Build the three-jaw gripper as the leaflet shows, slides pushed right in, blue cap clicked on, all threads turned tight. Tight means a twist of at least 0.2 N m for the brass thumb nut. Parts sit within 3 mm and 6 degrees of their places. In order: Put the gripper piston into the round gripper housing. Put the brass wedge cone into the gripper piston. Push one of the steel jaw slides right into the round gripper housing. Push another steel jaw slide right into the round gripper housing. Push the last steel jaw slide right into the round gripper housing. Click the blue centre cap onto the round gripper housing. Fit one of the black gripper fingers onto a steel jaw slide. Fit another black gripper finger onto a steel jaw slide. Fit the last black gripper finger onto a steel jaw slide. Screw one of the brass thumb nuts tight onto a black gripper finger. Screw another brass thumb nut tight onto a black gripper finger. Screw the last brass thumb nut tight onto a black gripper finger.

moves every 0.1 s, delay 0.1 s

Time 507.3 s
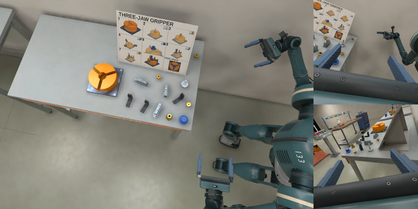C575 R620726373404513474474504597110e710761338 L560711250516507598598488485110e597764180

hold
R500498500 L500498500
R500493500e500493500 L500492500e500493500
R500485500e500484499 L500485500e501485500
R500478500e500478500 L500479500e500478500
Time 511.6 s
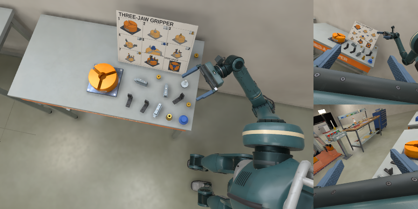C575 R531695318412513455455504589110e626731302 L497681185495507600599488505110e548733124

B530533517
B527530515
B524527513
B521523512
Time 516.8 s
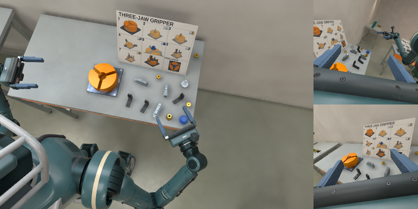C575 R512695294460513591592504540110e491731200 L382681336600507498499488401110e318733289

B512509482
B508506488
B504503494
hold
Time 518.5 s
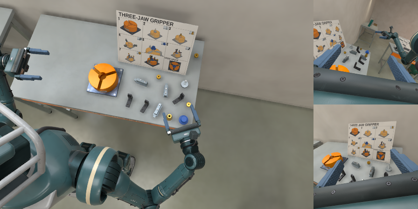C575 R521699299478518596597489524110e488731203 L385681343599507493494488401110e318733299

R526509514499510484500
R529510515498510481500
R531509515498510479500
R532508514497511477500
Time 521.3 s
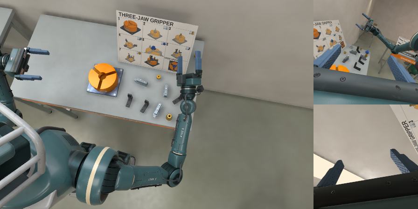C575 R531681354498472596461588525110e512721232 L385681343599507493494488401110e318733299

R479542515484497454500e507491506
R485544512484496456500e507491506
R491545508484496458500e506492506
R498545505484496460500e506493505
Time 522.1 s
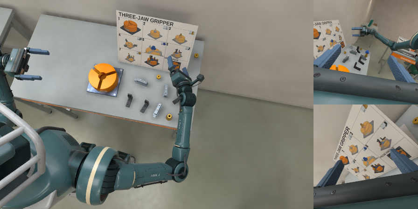C575 R524717361488532594571569486110e517715237 L385681343599507493494488401110e318733299

R517529494487497473500e504494503
R518526492487497476500e504495503
R519521492488497478500e503495503
R518517492489498480500e502496502
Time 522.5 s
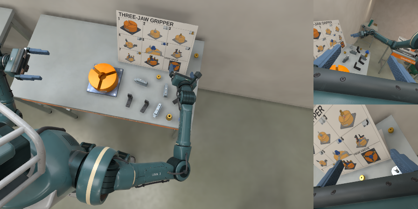C575 R532729358500552585592533479110e519712238 L385681343599507493494488401110e318733299

R516514493491498483500e502496502
R514511493492499486500e502497501
R512508494493499489500e502497501
R509506495495499492500e501498501
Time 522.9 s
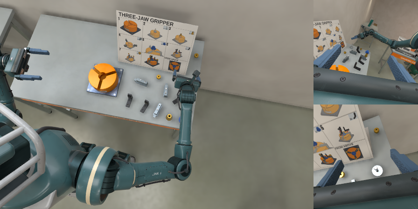C575 R538735355512562578597508479110e520711239 L385681343599507493494488401110e318733299

R507504497497499495500
R504502498498500497500
hold
R500500500
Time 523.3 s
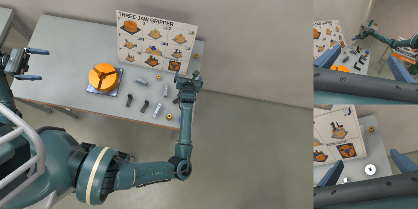C575 R541736354516564575598500479110e520710239 L385681343599507493494488401110e318733299

hold
hold
R499509501500500500460
R499518501500500500460
R498527502500500500460
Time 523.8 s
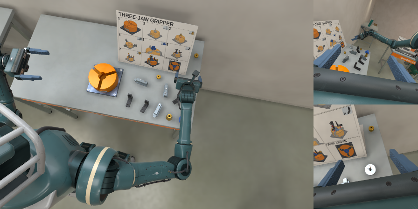C575 R541738354516564575598500479102e520710239 L385681343599507493494488401110e318733299

R499529502500500500460
R499527501500500500460
R499521501500500500460
R499516500
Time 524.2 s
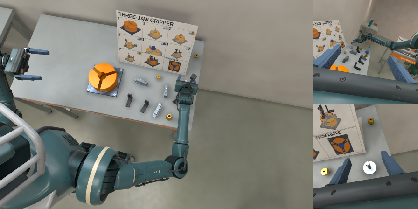C575 R540749355516564575598500479066e517715240 L385681343599507493494488401110e318733299

R500513500
R500508500
hold
hold
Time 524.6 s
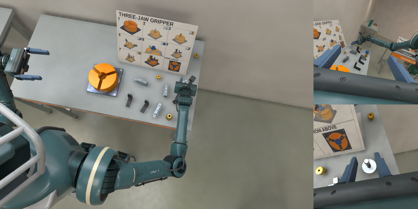C575 R540754355516564575598500479039e516716240 L385681343599507493494488401110e318733299

hold
R500500500500500500460
hold
hold
hold
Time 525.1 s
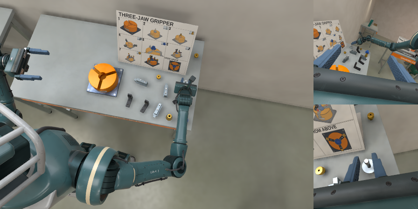C575 R540754355516564575598500479024e516716240 L385681343599507493494488401110e318733299

hold
hold
hold
hold
R500493500
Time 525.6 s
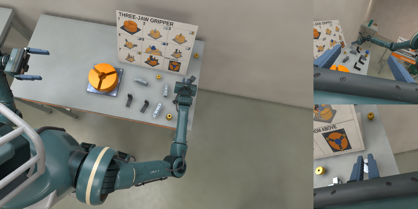C575 R540754355516564575598500479011e516716240 L385681343599507493494488401110e318733299

R500481500
R494467501500498500500
R481459502500496500500
R466464503501494500500
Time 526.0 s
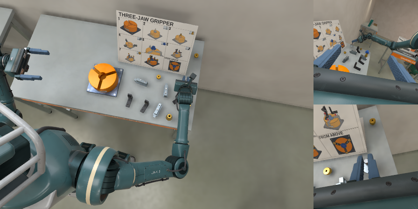C575 R538745355515565575598500481011e518714240 L385681343599507493494488401110e318733299

R452478504501491500500
R444491505500489500500
R442496505500489501500
R441497504500489501500
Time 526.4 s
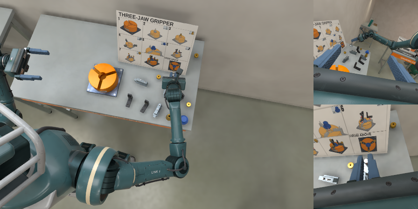C575 R518736357505564576600500494011e518713240 L385681343599507493494488401110e318733299

R441497504500488500500
R440496504500488500500
R441496504500489500500
R442497504500489500500
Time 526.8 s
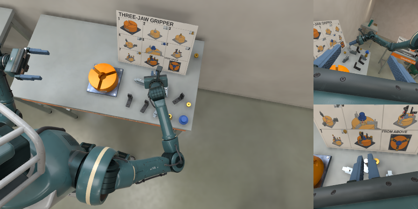C575 R493735359492564576599500510011e514718245 L385681343599507493494488401110e318733299

R442497504500489500500
R441496504500488501500
R441496504500488501500
R440496504500489500500
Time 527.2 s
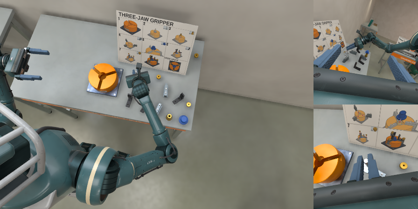C575 R468734361480564574596500527011e508722254 L385681343599507493494488401110e318733299

R441497503500489500500
R441497503500489500500
R442497503500489501500
R443496503500489501500
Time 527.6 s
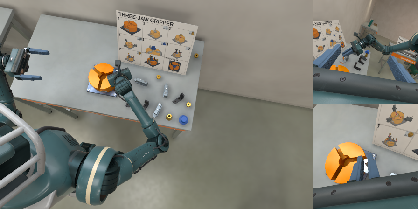C575 R443732363468564570591500541011e499726264 L385681343599507493494488401110e318733299

R444496502500489500500
R456501502500491500500
R474509501501495500500
R490512500
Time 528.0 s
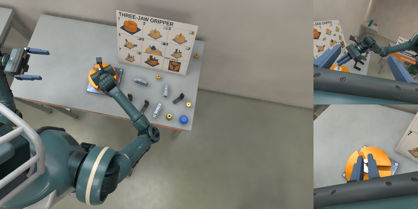C575 R422732364459565564584500554011e489727274 L385681343600507493494488401110e318733299

R497507499500499501500
hold
R501500500500500500500
hold
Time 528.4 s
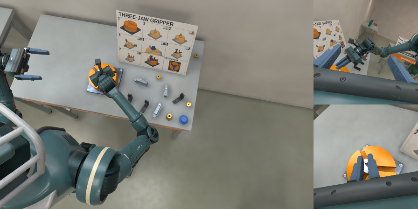C575 R421735364458564564584500555011e487728274 L385681343599507493494488401110e318733299

hold
R500503500499500499500
R500506500498500499500
R499506500
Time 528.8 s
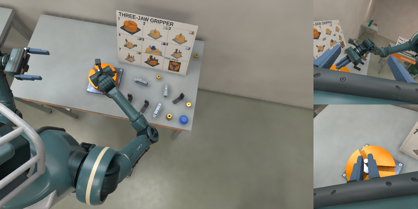C575 R421736364459565564584500555011e487728274 L385681343599507493494488401110e318733299

R500505499
R500506499
R500505500
hold
